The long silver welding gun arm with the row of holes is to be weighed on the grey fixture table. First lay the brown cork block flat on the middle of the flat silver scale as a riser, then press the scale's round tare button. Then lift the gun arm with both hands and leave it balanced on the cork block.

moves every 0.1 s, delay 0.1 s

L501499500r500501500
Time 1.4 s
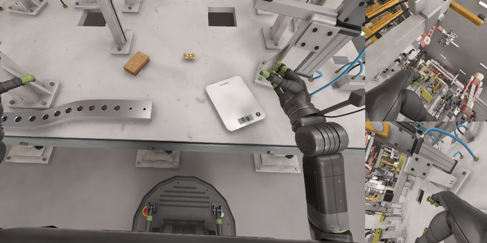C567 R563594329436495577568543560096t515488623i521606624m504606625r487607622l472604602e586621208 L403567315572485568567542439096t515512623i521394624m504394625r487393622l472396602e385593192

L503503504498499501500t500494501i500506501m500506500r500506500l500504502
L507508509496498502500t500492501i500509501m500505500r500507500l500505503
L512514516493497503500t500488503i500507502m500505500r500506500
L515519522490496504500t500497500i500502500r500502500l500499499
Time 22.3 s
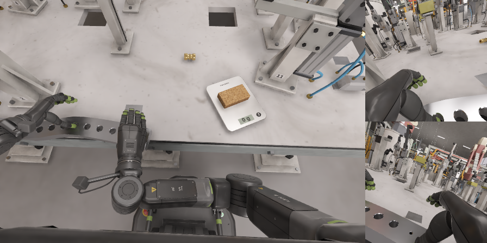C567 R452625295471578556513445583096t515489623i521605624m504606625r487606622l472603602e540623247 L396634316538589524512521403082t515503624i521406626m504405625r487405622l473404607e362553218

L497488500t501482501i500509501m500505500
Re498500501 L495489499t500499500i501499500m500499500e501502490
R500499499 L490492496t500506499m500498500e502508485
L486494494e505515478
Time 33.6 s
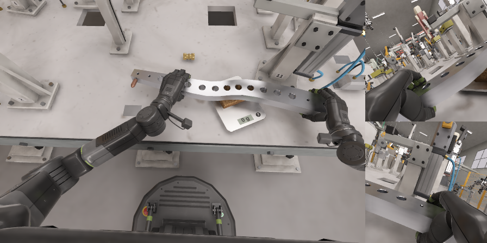C567 R611632321483575564529441576060t515512623i521590625m504584625r487585621l472603603e635556221 L500632341532577556476563426043t518480623i521419625m504424626r487424621l473413609e410615255

R501500497 L500497498e503502499
R500499497 L500496499e503501500
R500499498 L500497499e502501501
Le502501501
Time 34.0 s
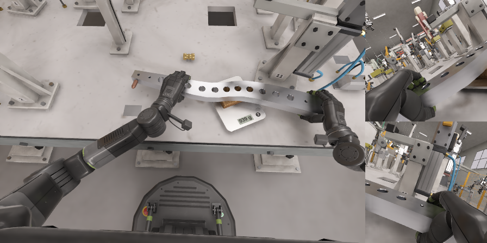C567 R612635322483574565529441575060t515512623i521590625m504584625r487585621l472603603e635559222 L500633341532576556476564427043t518479622i521418625m504424625r487423621l473413609e411616255

hold
hold
R500501499t501518499i500486500m500497499r500496500 L500501500501500500500t500480496i500514498m500505498r500503500l500501500
Rt500504500i500497500m500499500r500499500 Lt500495500i500503500m500501500r500501500l500501500
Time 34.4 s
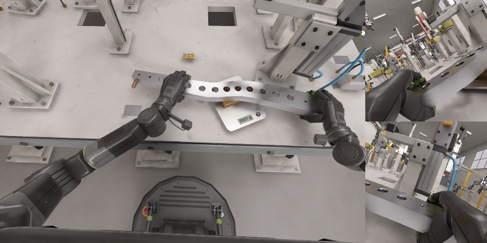C567 R612635322483574565529441575060t515512623i521590625m504584625r488585621l472603603e635559223 L500633341532576556476564427042t518478622i521418625m504423625r487423621l473413609e411616255

Rt500499500i500501500m500501500r500501500 Lt500501500i500499500m500499500r500499500l500499500
Rt499499500i500501500m500501500r500501500 Lt500502500m500499500r500498500l501500500
Rt499499500i500501500m500502500r500502500 Lt500502500i500499500m500498500r500498500l500498500
R499500499t499498500i500501500m500503500r500502500 Lt500502500i500499500m500497500r500497500l501500500
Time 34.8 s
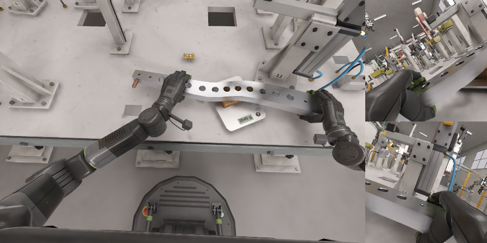C567 R612635322483574565528441575065t516509623i521593625m504586625r488587621l472603603e635559223 L500634342532576557476565428047t517481622i521415625m504422625r487422622l473413609e412616255

Rt499491500i500505500m500507500r500506500 Lt500509501i500494500m500492500r500492500l500496499
Rt500484501i500508501m500512501r500512500l500501500 Lt499515502i500488500m500488500r500487500l500490496
Rt500483500i500512499m500515501r500513500 Lt498517502i500486500m500487500r500487500l499488495
Rt500488499i500507499m500512500r500512500 Li500494500l499492497
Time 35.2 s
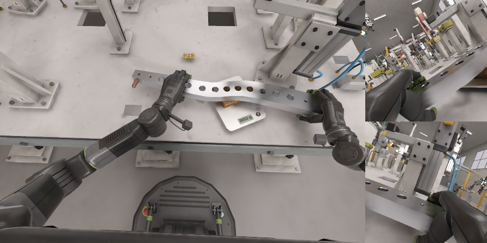C567 R612635322483574565528441575080t515501624i521599625m504593625r488594621l472605602e635559223 L500634342532576557476565428062t517489624i521409626m504414626r487414622l473409608e412616255

Rm500507500r500506500 Li500501500l500499500
Ri500499500r500503500 Li500505500l500502501
Rt500497499l499500500 Ll500503502
Ll500502501
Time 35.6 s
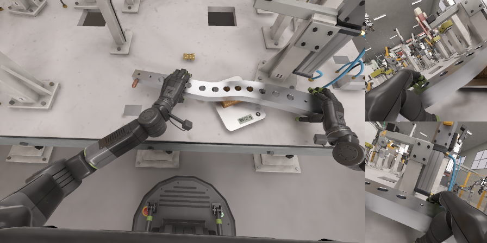C567 R612635322483574565528441575096t515490623i521603625m504605625r487605621l473604602e635559223 L500634342532576557476565428080t515500625i521405626m504406626r487406622l472403606e412617255

Ri500503499
hold
Ri500504499
Rl498501500
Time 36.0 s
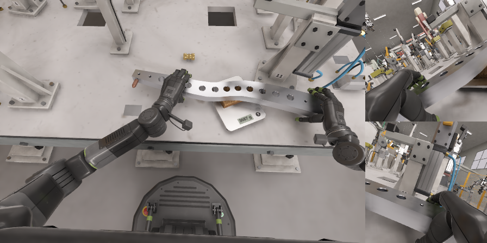C567 R612635322483574565528441575096t515489623i521603625m504605625r487605621l472604602e635559223 L500634342532576557476565428079t515500625i521406625m504406626r487406622l472404607e412616255

Rt500498499i500501500
hold
Rt500498499
Rt501500499
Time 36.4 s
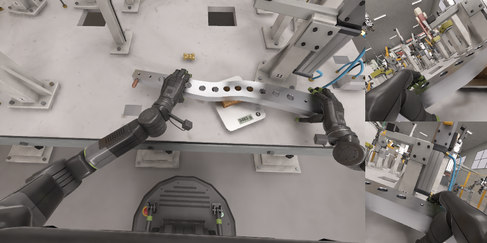C567 R612635322483575564528441576096t515489623i521604625m504605625r487605621l471605602e635559223 L500634342532576557476565428079t515500625i521406625m504406626r487406622l472404607e412616255

Rt501501500l500499501
Rt501503501l501499501
Rt501504502
Rt500500501
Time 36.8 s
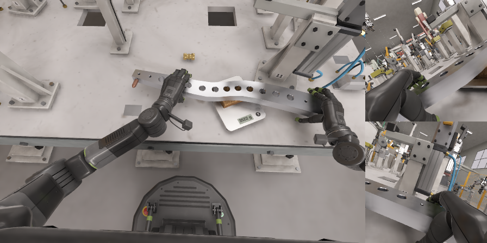C567 R612635322483574565528441576096t516491623i521603625m504605625r487605621l471605602e635559223 L500634342532576557476565428079t515500625i521406625m504406626r487406622l472404607e412616255

Rt499498500
Rt499497500
hold
Rt499497499
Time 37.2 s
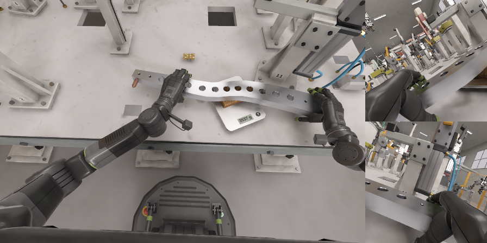C567 R612635322483574565528441575096t516491624i521603625m504605626r487605621l472605602e635559223 L500634342532576557476565428079t515500625i521406625m504406626r487406622l472404607e412616255

R499498499t499497499 L499498499
R498495497 L499494497
R498490495 L498490495
R497485493l501499500 L497485493
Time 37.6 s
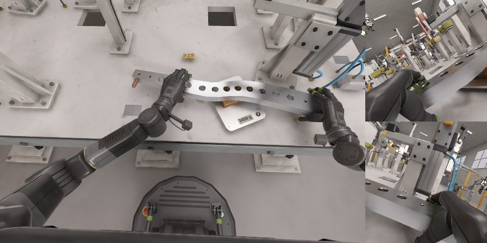C567 R612634321483575564528441576096t515488623i521603625m504605626r487605621l472604602e635557222 L500633341532576557476565427079t515500625i521406625m504406626r487406622l472404607e411616255

R496480493t500501501l501500500 L496481492
R496474492l500501500 L497474492
R497468493 L497468493
R500461493 L495462493
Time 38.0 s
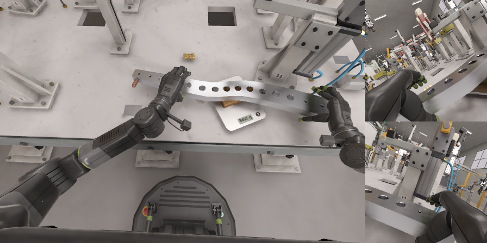C567 R611628319483574565529441575096t515488623i521603625m504605626r487605621l472605602e636552221 L499626339532576557476565428079t515500625i521406625m504406626r487406622l472404607e408614256

R503457494502500499500 L492458494501500499500
R509459495503500499500 L486460495503500499500
R513465496504500499500 L483465496505500499500
R514473496504500499500e497480488 L483474497504500499500
